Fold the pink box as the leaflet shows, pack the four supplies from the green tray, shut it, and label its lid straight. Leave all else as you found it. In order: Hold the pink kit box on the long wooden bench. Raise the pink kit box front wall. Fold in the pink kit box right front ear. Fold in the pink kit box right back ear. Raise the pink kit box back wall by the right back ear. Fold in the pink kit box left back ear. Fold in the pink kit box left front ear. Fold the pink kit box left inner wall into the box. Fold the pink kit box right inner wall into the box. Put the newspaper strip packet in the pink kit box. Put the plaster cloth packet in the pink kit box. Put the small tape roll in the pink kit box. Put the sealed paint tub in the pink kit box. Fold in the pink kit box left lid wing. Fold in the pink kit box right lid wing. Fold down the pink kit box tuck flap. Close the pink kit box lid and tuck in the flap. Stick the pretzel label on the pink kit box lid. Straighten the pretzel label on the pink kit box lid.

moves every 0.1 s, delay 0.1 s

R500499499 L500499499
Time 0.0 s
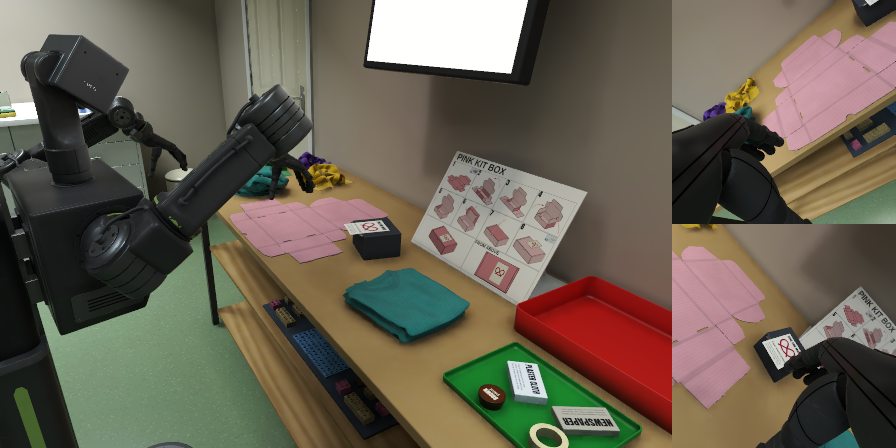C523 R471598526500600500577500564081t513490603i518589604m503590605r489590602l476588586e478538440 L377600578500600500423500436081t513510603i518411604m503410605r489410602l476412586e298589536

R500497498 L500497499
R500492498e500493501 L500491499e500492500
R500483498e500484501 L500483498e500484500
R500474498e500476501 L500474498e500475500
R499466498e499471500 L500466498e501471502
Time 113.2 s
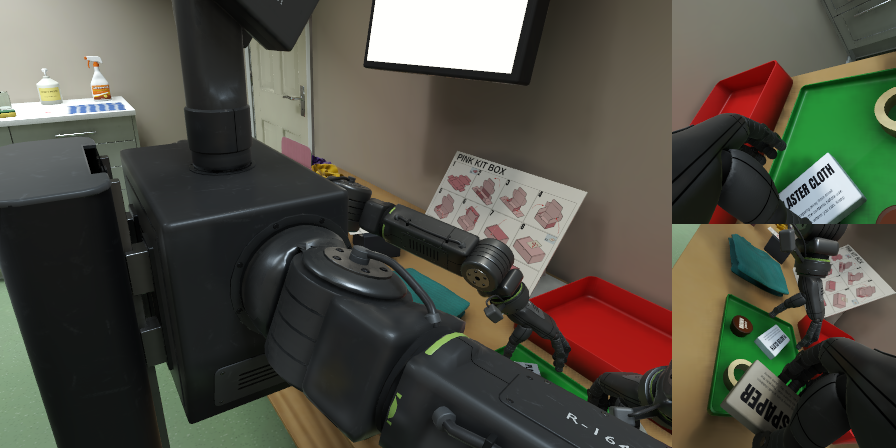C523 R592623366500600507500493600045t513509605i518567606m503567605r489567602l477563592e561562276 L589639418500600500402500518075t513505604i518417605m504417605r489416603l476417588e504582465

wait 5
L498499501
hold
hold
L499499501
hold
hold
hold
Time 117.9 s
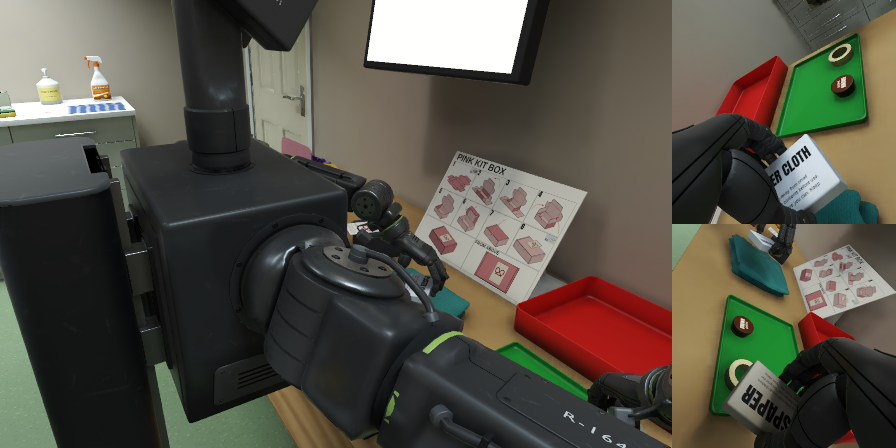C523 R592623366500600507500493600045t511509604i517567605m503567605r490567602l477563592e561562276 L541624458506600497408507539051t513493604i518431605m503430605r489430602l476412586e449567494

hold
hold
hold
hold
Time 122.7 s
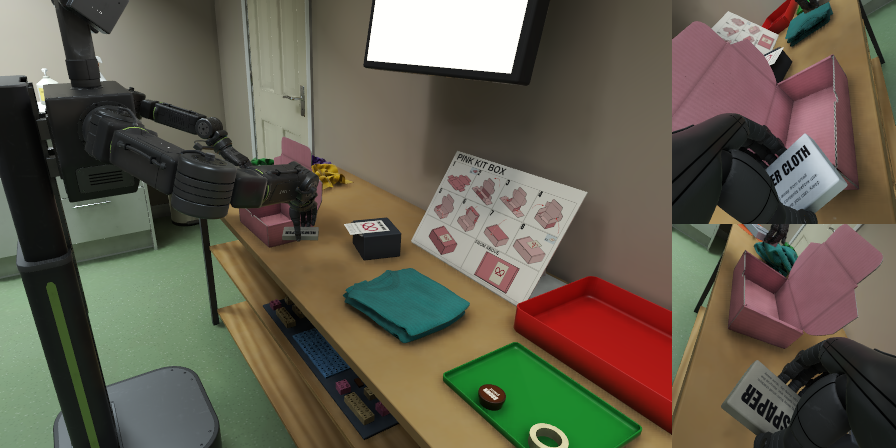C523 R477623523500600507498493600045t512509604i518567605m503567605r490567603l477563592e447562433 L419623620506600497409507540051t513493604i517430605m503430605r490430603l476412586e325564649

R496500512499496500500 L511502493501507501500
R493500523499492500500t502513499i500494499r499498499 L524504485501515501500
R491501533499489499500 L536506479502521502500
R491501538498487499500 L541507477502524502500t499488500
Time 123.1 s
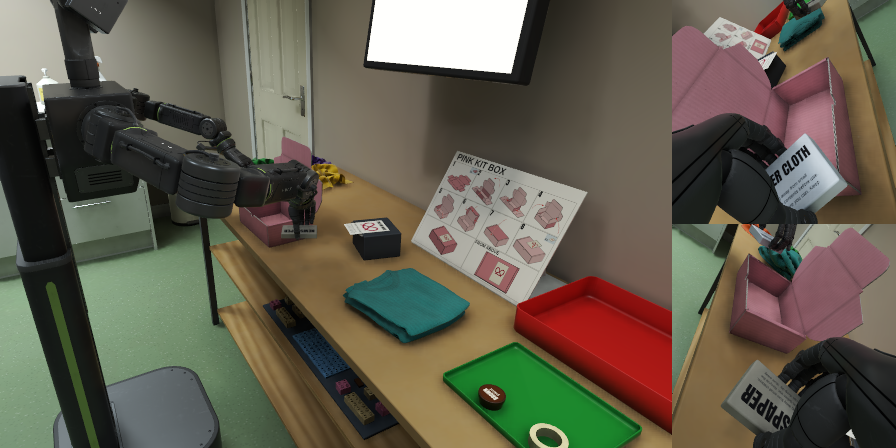C523 R475623527499600506494494600045t513509604i518567605m503567605r489567602l477563592e449563435 L422624617505600497412506548051t513493604i517430605m503430605r490430603l476412586e328565649

R490501539498487499500 L541507475502524502500
R489501539498486499500 L540507475502524502500
R488501540499486499500 L537511477502522502500
R488501542499486499500 L533516479502520501500
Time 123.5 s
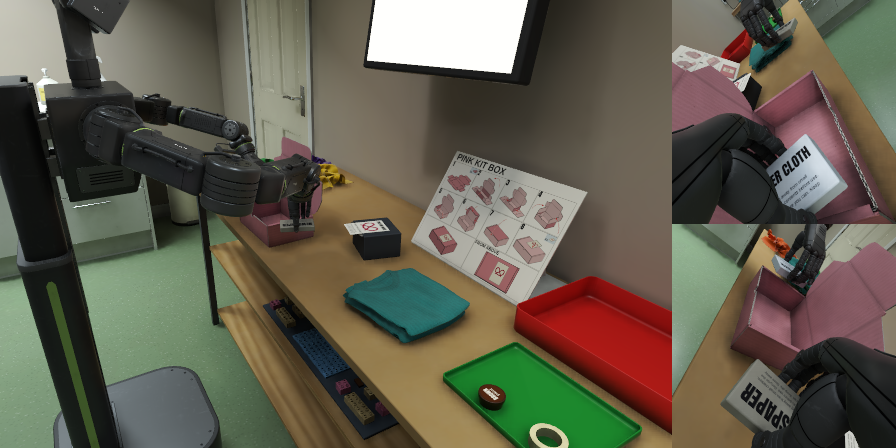C523 R473624539499600504480496598045t513509604i518567605m503567605r489567602l477563592e455566445 L435627611502600498427502568051t513493605i517430605m503430605r490430603l476412586e346569648

R488501544498485499500e519506546 L526527484502515501500
R487501546498484499500 L519536489501511500500
R487501547498484499500t499513499 L511544495e522521485
R487501544498485499500 L505547498
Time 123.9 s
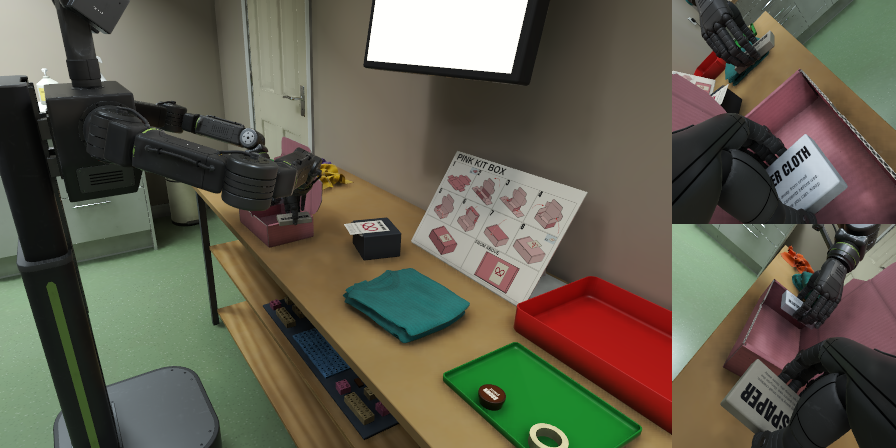C523 R469625553500600502464498593045t513509604i518567605m503567605r489567602l477563592e461569458 L444635606500600500439500580051t513493605i517430605m503430605r490430603l476412586e360574643

R490500534499489499500 L502543500
R493500522499493499500 L500536499
L499523500
hold
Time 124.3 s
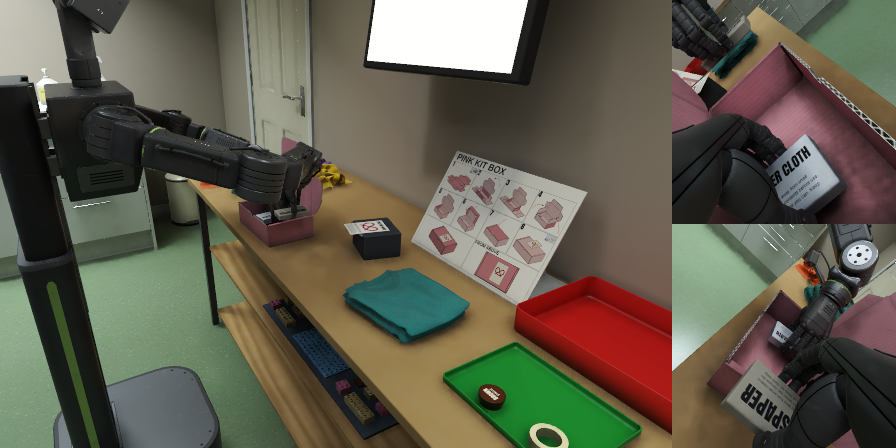C523 R467625563500600500453500588045t513509604i518567605m503567605r489567602l477563592e464570471 L445648606500600500441500581051t513493605i517430605m503430605r490430603l476412586e364580639

hold
hold
hold
hold
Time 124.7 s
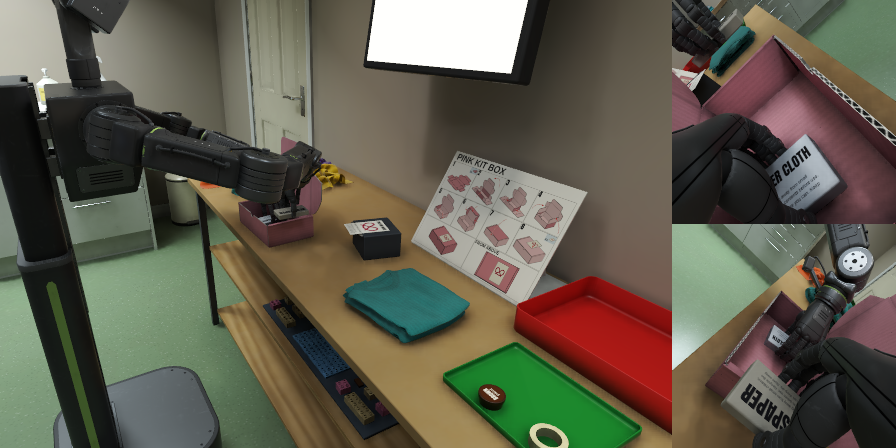C523 R466625563500600500453500588045t513509604i518567605m503567605r489567602l477563592e464570473 L445650606500600500441500580051t513493605i517430605m503430605r490430603l476412586e364582638

hold
L500499499
hold
Lt500488499i501507500r499502499
hold
L499499499
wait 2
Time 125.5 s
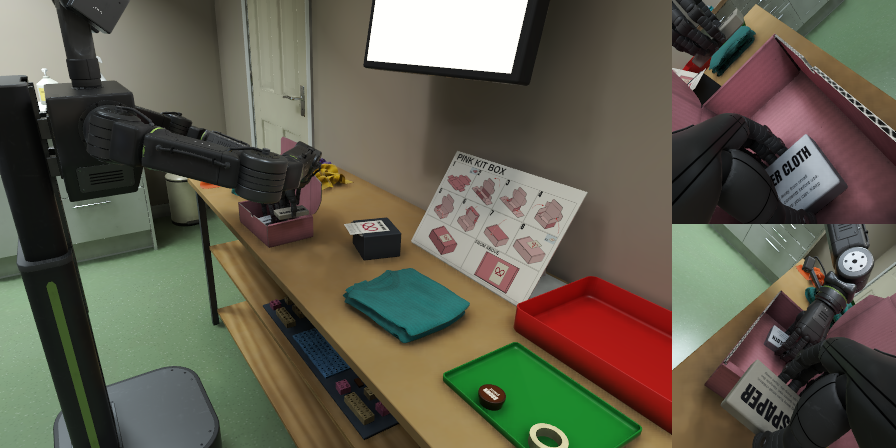C523 R466625563500600500453500588045t513509604i518567605m503567605r489567602l477563592e464570473 L445650606500600500440500580051t513493605i518430606m503430605r489430602l476412586e364582638

Lt500494500i500503500m500501500r500501500
Ri499494500r501499500 Lt500500501i499500500m500501500r500500501
Lt500501500i500499500m500499500r500499500l500499499
Lt500501500i500498500m500498500r500498500l500498499
Lt500501500i501497500m500497500r500497499l500497498
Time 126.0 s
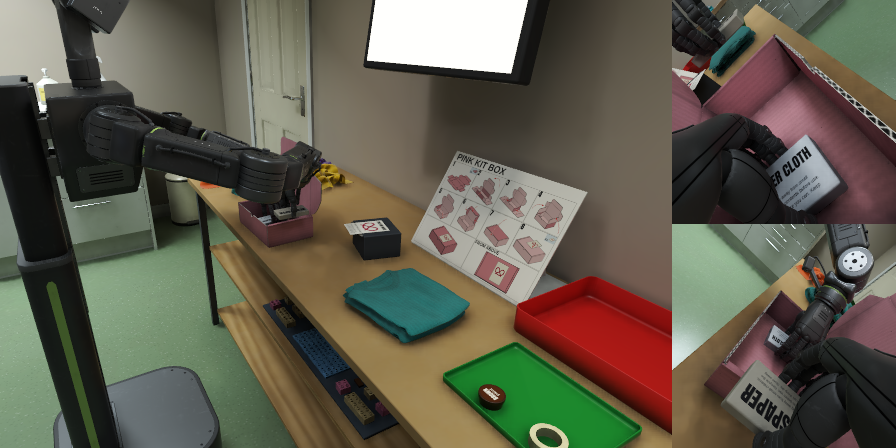C523 R466625563500600500453500588045t513509605i517567605m503567605r489567602l477563592e464570473 L445650606500600500441500580053t513495605i518430606m503430605r489430603l476413586e364582638

Lt500502500i500497500m500497500r500497500l500497498
Lt500503500i500495500m500495500r500495500l500498498
Lr500495500l500497498
Ll500499499
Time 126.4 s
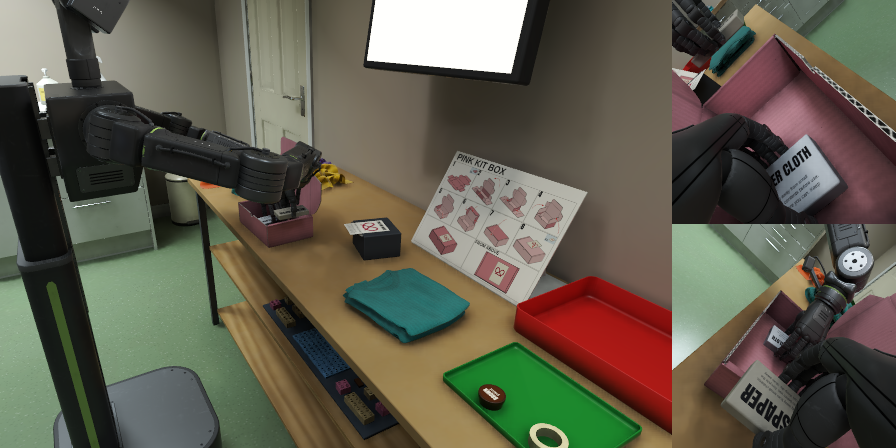C523 R466625563500600500453500588045t513509605i517567606m503567605r490567602l477563592e464570473 L445650606500600500441500580059t513497605i518426606m503426605r489426602l476410585e364582638

Ll500501501
R498499500 L499487499l500503502
R498499501 L498467499l500504502
R497499504 L495450500500499500500l500504502e493474513
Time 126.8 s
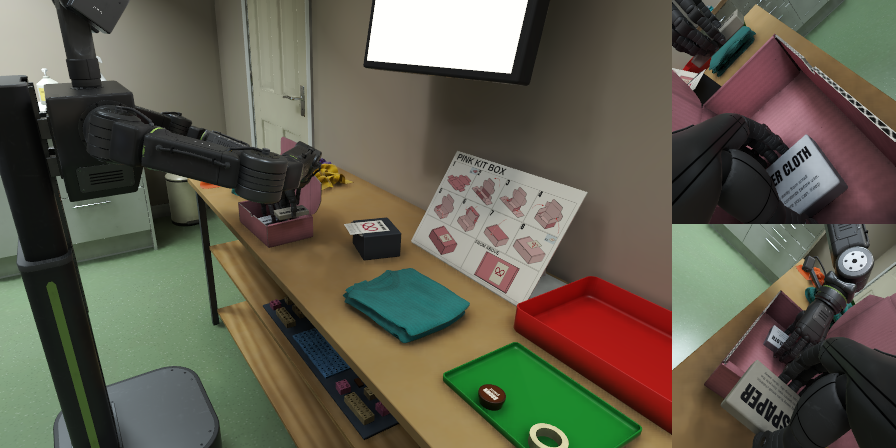C523 R466625563500600500453500588045t513509605i517567606m503567605r490567602l477563592e464571473 L445650606500600500441500580063t513499605i518423606m503423605r489422602l476411585e364582638

R495500508 L491443502500497500500l500503502
R492501514 L484449506500493500500l501503502
R489502522 L475459510499488499500l501504502
R487503528 L467471515498483498500
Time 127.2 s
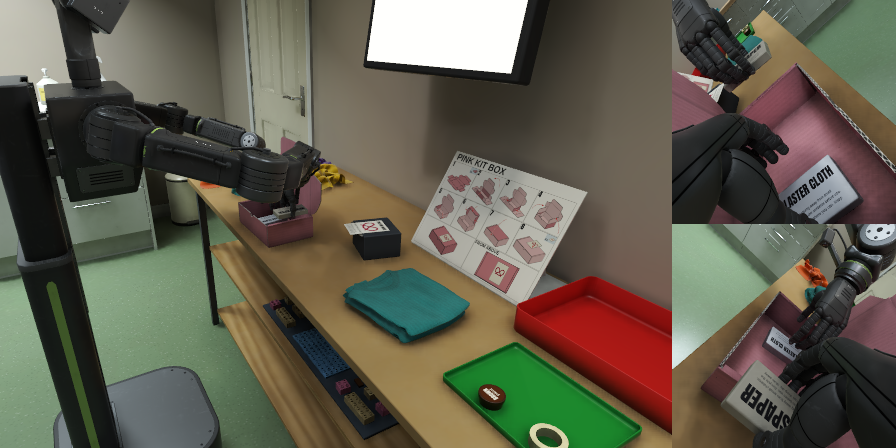C523 R465625566500600500453500588045t513509605i517567606m503567605r490567602l477563592e464571474 L443634606501600500438500579063t513499605i518423606m503423605r489422602l476415587e360574643

R485503533 L461480519498480498500l500503501
R483503536e500503535 L457486522497478498500l500503501
R483504537e499502536 L455488522497477498500l500503501
R484506535e498503536 L457490521498477498500
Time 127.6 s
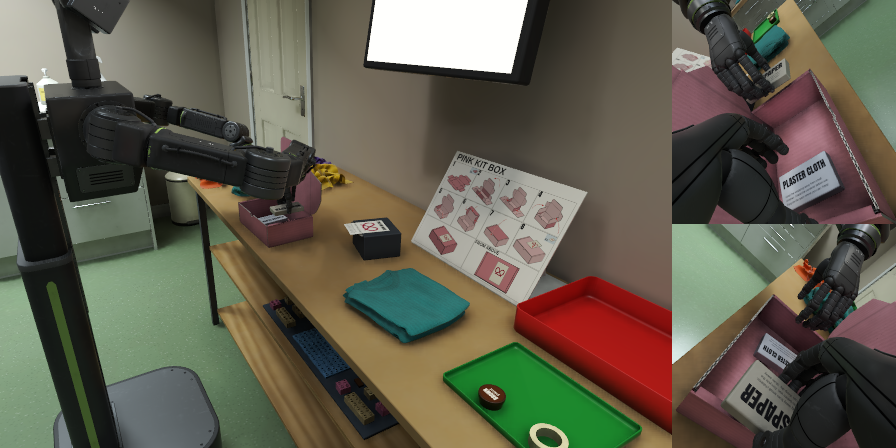C523 R461626575500600500453500588045t513509605i517567606m503567605r490567602l477563592e464572483 L433627612503600499424503565063t513499605i518423606m503423605r489422602l477420589e345569648

R485511532501500500500e496507533 L461491519498479498500
R488520526e494512529 L468493515498483499500
R492530519e492517523 L477494510499488499500
R496540512e490522518 L486496506499493500500
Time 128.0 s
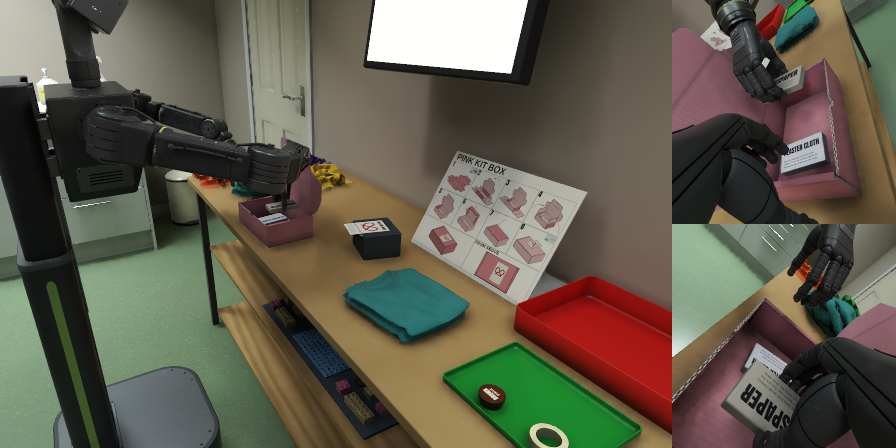C523 R457630585500600500453500588045t513509605i517567606m503567605r490567602l477563592e463574493 L420624618506600498411506546063t513499605i518423606m503423605r489422602l477421590e328565649

R499546506e489525514 L493498503500496500500
R500546502e489525511
R500540500e490521509
R500529499
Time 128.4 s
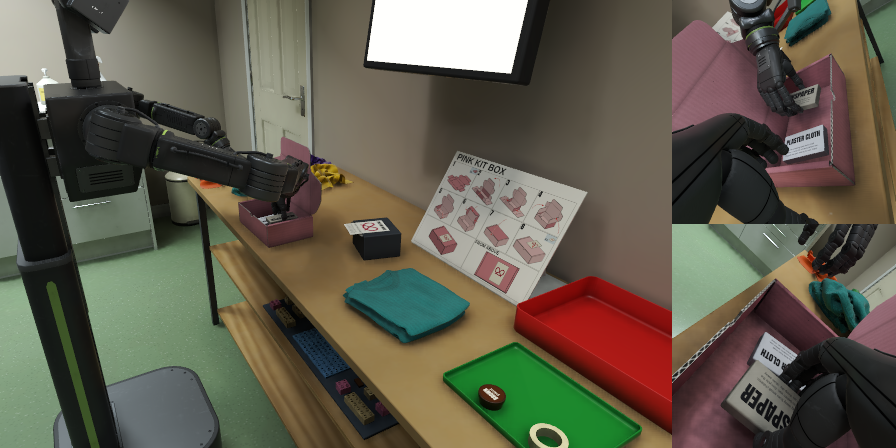C523 R456643589500600500453500588045t513509605i517567606m503567605r490567602l477563592e460581498 L417623620506600497409507540063t513499605i518423606m503423605r489422602l477421590e323564649

R499517499
hold
hold
hold
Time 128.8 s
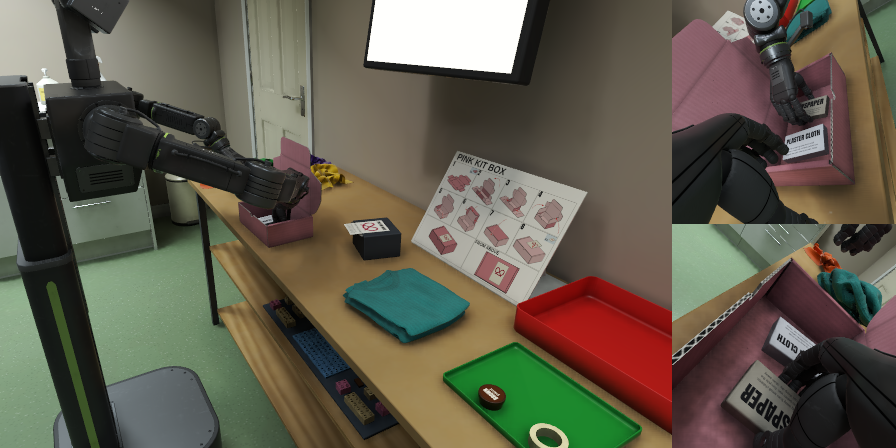C523 R456650589500600500453500588045t513509605i517567606m503567605r490567602l477563592e458584500 L417623620506600497409507540063t513499605i518423606m503423605r489422602l477421590e323564649

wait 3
R500498498 L500499498
hold
L500499497
R500499498
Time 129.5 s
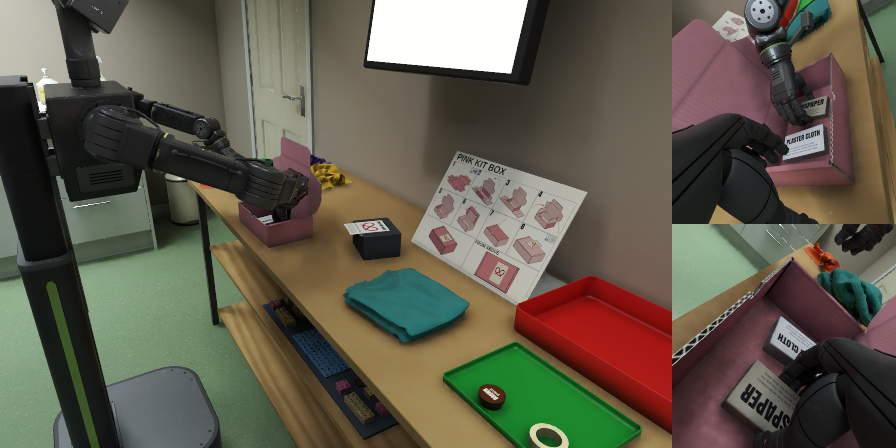C523 R456650589500600500453500588045t513509605i517567606m503567605r490567602l477563592e458584499 L417623620506600497409507540063t513499605i518423606m503423605r489422602l477421590e323564649

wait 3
Rt499506500i500497500m500497500r500499500
Rt500499500i500499500m500499500r500499500
Ri500501500m500501500r500501500l500501500
Rt500499500i500502500m500502500r500502500l500502500
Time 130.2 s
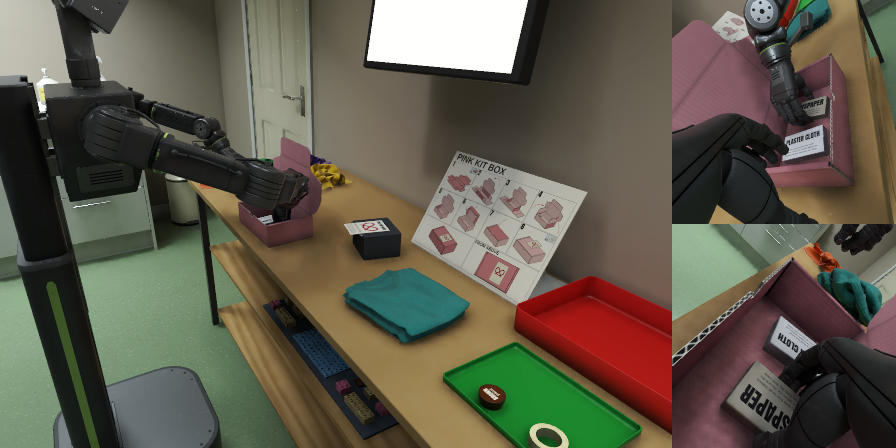C523 R456650589500600500453500588047t512508605i517567606m503567605r490567602l477563592e458584499 L417623620506600497409507540063t513499605i518423606m503423605r489422602l477421590e323564649

Rt500499500i500503500m500503500r500503500l500503500
Rt500498500i500503500m500503500r500504500l500504500
Rt500497500i500504500m500505500r500505500l500509500
Rt500498500l500507500
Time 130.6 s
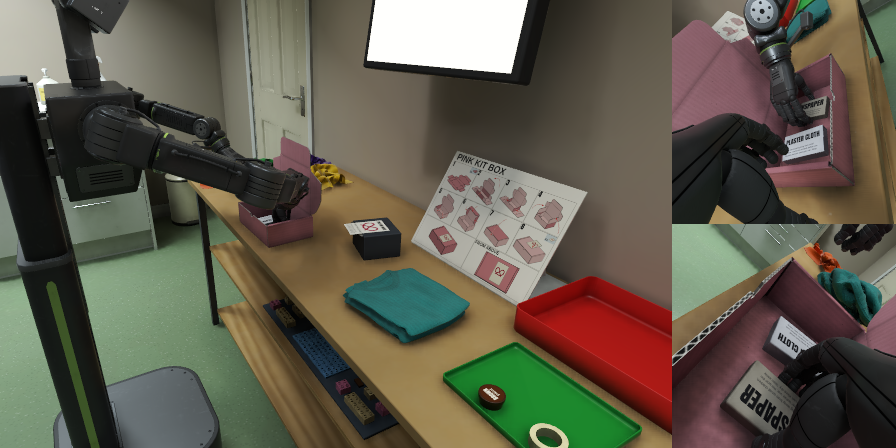C523 R456650589500600500453500588051t512506605i517570606m503570605r489570602l477566592e458584499 L417623620506600497409507540063t513499605i518423606m503423605r489422602l477421590e323564649

Rm500502500
Rl500502499
Rt500501500
R500498499
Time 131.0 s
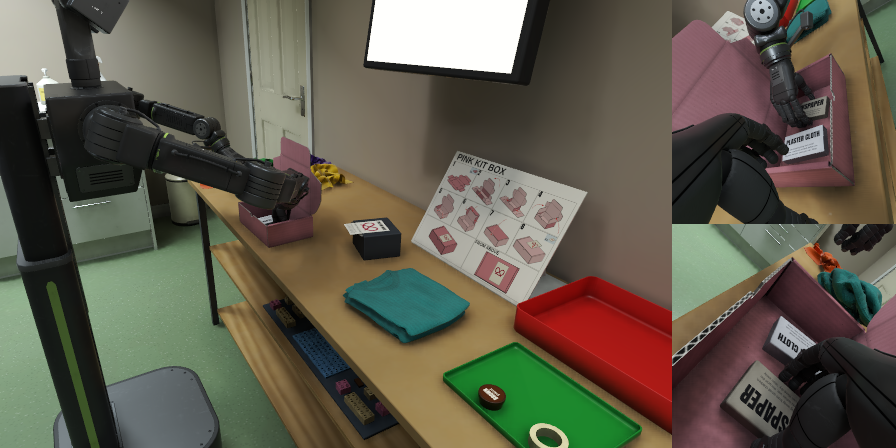C523 R456650589500600500453500588056t512504605i517573606m503573605r489574602l477574592e458584499 L417623620506600497409507540063t513499605i518423606m503423605r489422602l477421590e323564649

R499487498l501499501
R499466498
R499449495500501500500l500500501
R500442490500502500500l500501500
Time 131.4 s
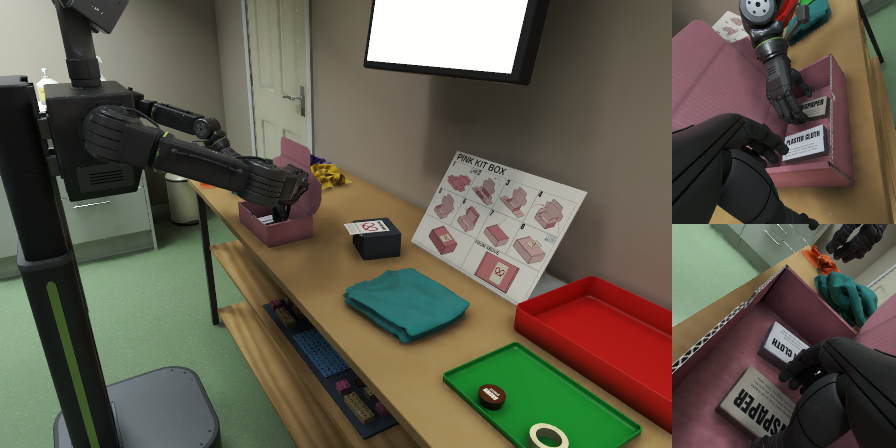C523 R456645589500600500453500588056t512505605i517573606m503573605r489574602l477574592e459583498 L417623620506600497409507540063t513499605i518423606m503423605r489422602l477421590e323564649

R503447479500504500500e513471473
R508458465501506501500e511476460
R513471452501509501500e507482447
R516482441502512501500e502488436
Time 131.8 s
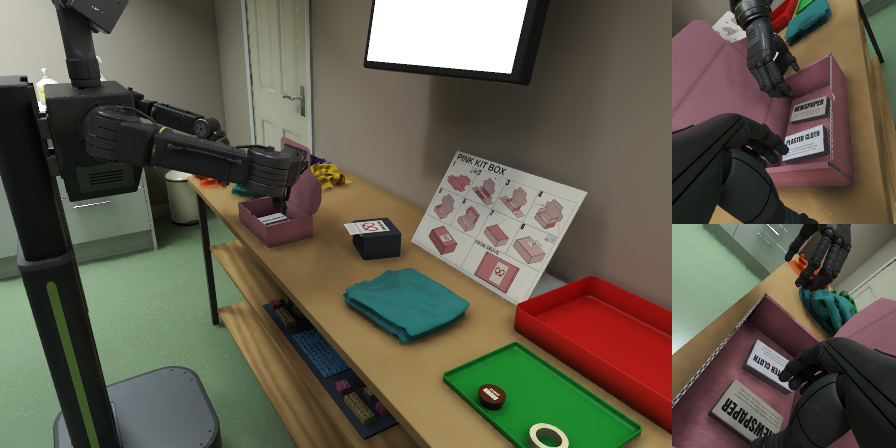C523 R457630582501600501457500590056t512505605i517573606m503573605r489574602l477575592e463574491 L417623620506600497409507540063t513499605i518423606m503423605r489422602l477421590e323564649

R518489434502513501500e497489431
R519493430502514501500e491490428
R520494429502514501500e486489429
R520495428502514501500
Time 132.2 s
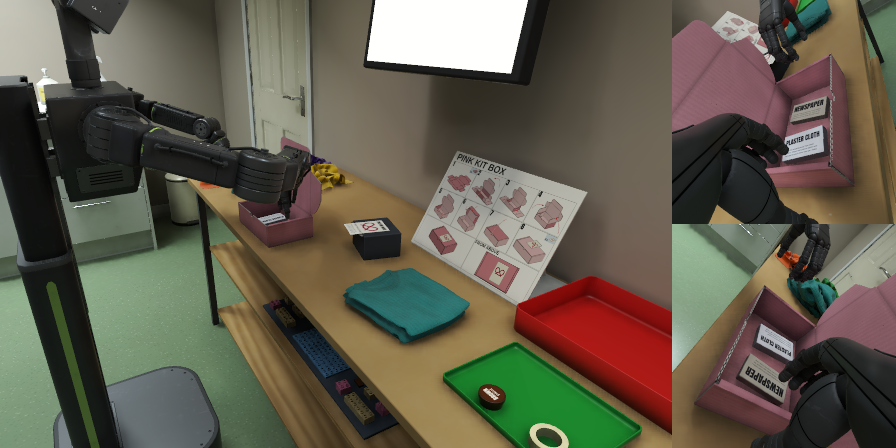C523 R463626563500600503470497595056t512505605i517573606m503573605r489574602l477575592e463570470 L417623619506600497409507540063t513499605i518423606m503423605r489422602l477421590e323564649

R520495429502515501500
R520495429501515501500
R520495429501514501500
R519495429501514501500
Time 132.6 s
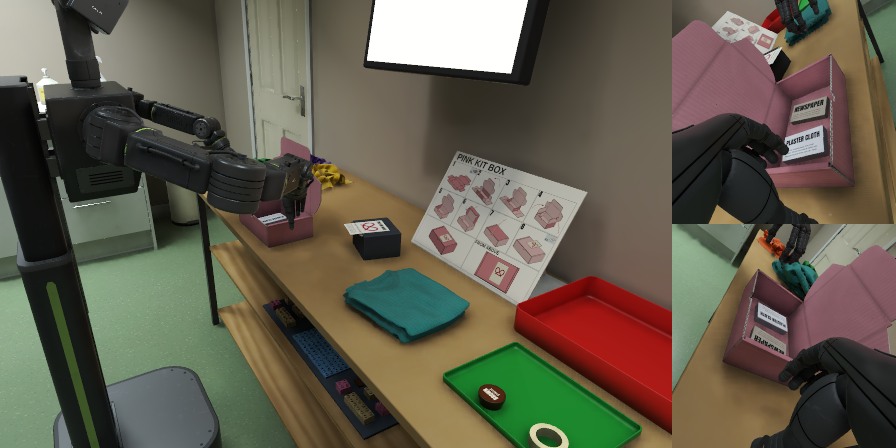C523 R470624541500600506485494599056t512505605i517573606m503573605r489574602l477575592e457567449 L417623619506600497409507540063t513499605i518423606m503423605r489422602l477421590e323564649

R516495441501512501500
R510497461
R505498480 L499500500
hold
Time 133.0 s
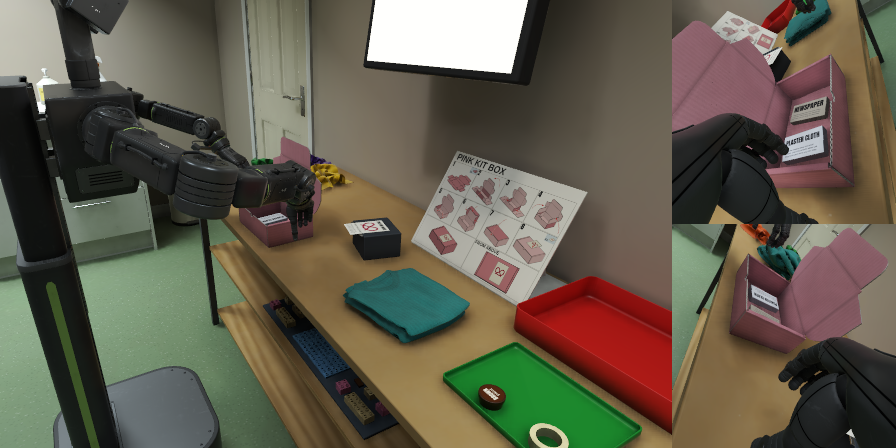C523 R475623524500600507497493600056t512505605i517573606m503573605r489574602l477575592e448563434 L417623619506600497409507540063t513499605i518423606m503423605r489422602l477421590e323564649

hold
hold
hold
B500499500
B500495500
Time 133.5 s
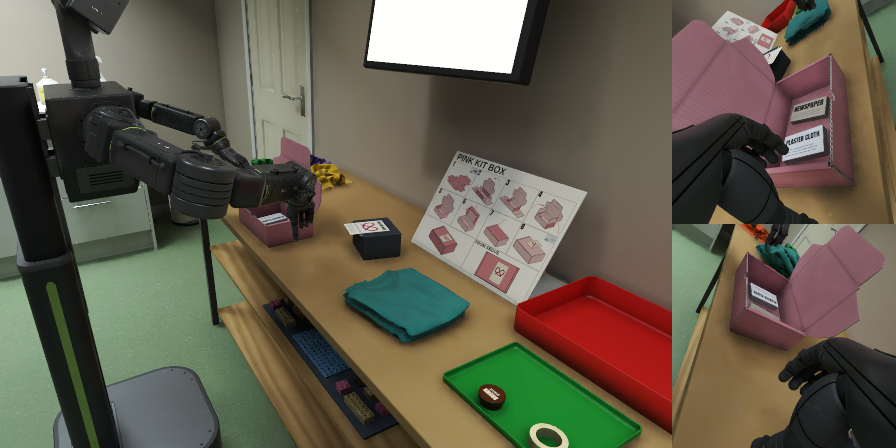C523 R476623523500600507497493600056t512505605i517573606m503573605r489574602l477575592e447563433 L417623619506600497409507540063t513499605i518423606m503423605r489422602l477421590e323564649

B501488500
B502482500
R501500497501500500500 B502476500
B502470500
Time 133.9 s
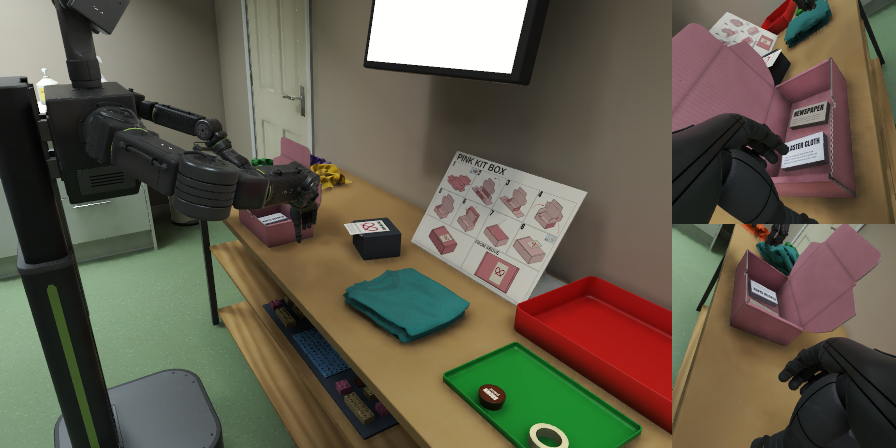C523 R478623520500600506497494600056t512505605i517573606m503573605r489574602l477575592e449563430 L420623615506600497409507540063t513499605i518423606m503423605r489422602l477421590e326564645

R499500499 B503464500
B503459500
B504454500
B504449500
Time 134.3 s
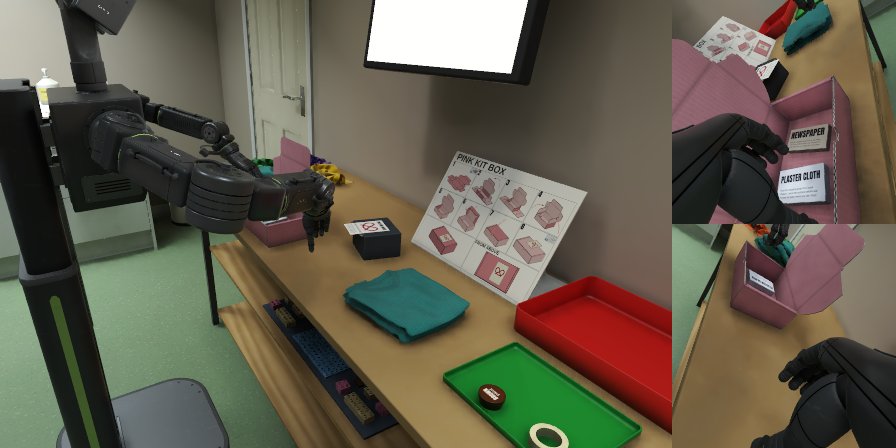C523 R487623507500600507497493600056t512505605i517573606m503573605r489574602l477575592e458563418 L429623603506600497409507540063t513499605i518423606m503423605r489422602l477421590e334564634

B504444500
B504440500
B505436500
B506433500
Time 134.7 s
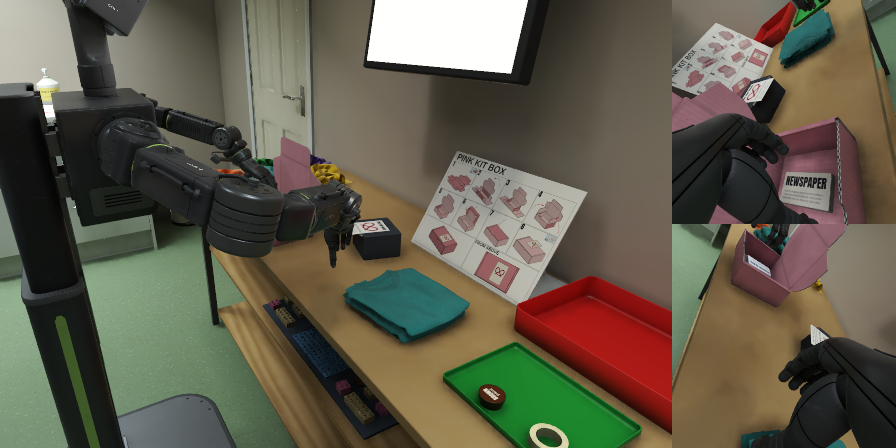C523 R501623488500600507497493600056t512505605i517573606m503573605r489574602l477575592e471563399 L443623583506600497409507540063t513499605i518423606m503423605r489422602l477421590e347564615

B506431500
B506429499
B505426499
R499499499 B506425500
